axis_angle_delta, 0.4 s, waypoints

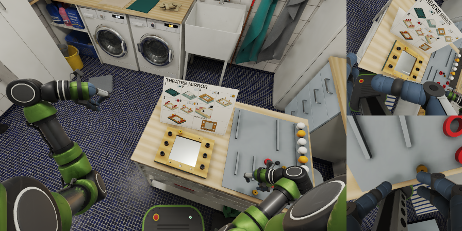R 270 -387 104, -1 -1 -100, -48 -88 2, 35, tips 0 -27 145, 12 25 146, -12 25 146. L 496 239 460, 36 -46 -81, 5 -86 52, 30, tips 0 -27 116, 12 -74 147, -12 -73 147. Base. Head 0 57. Camera 102 1 967, 54 0 -84, 0 -100 0

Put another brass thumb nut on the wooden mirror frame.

right position: -2.6 -3.0 -4.6; rotation: -0.12 0.10 -0.99 4.0; gripper: 3.5; thumb: 0.0 0.0 0.0; index: 0.0 0.0 0.0; middle: 0.0 0.0 0.0
left position: 0.0 0.0 0.0; thumb: 0.0 0.0 0.0; index: 0.0 0.0 0.0; middle: 0.0 0.0 0.0
base: 0.0 0.0 0.0
